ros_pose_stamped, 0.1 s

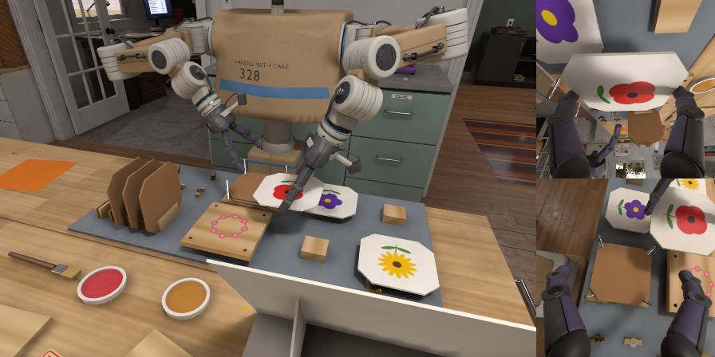R 371 37 119, 0 65 -76, 99 10 8, 126, tips 0 -86 139, 0 85 140. L 477 171 110, 1 -46 -89, 100 2 1, 126, tips 0 76 145, 0 -77 144. Base. Camera 1059 304 482, -82 -27 -50, -31 95 0
right_pose: {position: {x: 0.3707, y: 0.0374, z: 0.1195}, orientation: {x: -0.619, y: -0.705, z: -0.259, w: 0.229}}
right_gripper: {position: 0.1261}
right_thumb: {thumb_x: 0.0000, thumb_y: -0.0860, thumb_z: 0.1391}
right_index: {index_x: 0.0000, index_y: 0.0854, index_z: 0.1396}
left_pose: {position: {x: 0.4770, y: 0.1710, z: 0.1104}, orientation: {x: 0.682, y: 0.691, z: -0.165, w: 0.173}}
left_gripper: {position: 0.1261}
left_thumb: {thumb_x: 0.0000, thumb_y: 0.0764, thumb_z: 0.1446}
left_index: {index_x: 0.0000, index_y: -0.0773, index_z: 0.1445}
base: {forward: 0.0000, left: 0.0000, turn_left: 0.000}

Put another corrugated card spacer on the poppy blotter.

right_pose: {position: {x: 0.3733, y: -0.0146, z: 0.1426}, orientation: {x: -0.526, y: -0.764, z: -0.307, w: 0.213}}
right_thumb: {thumb_x: 0.0000, thumb_y: -0.0859, thumb_z: 0.1391}
right_index: {index_x: 0.0000, index_y: 0.0855, index_z: 0.1395}
left_pose: {position: {x: 0.4438, y: 0.1358, z: 0.1110}, orientation: {x: 0.683, y: 0.690, z: -0.169, w: 0.173}}
left_gripper: {position: 0.1223}
left_thumb: {thumb_x: 0.0000, thumb_y: 0.0720, thumb_z: 0.1464}
left_index: {index_x: 0.0000, index_y: -0.0706, index_z: 0.1470}
base: {forward: 0.0000, left: 0.0002, turn_left: 0.000}
